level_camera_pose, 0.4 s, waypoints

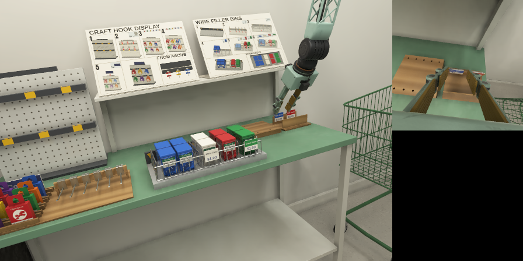R 405 327 1184, -18 82 54, 95 0 31, 63. Base. Camera 425, -4 32 95, 99 12 0
R601582546482582554595500531063 B500500500

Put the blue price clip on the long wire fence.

R600589547482582554595500531063
